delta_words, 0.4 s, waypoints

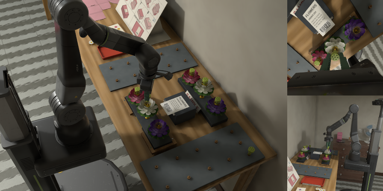R 22 1074 924, 0 100 0, -19 0 -98, 25. Base. Camera 2060, 0 76 65, 100 0 0

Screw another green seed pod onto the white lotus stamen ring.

R right 1 down 20 tipaway 0 close 12 B500500500
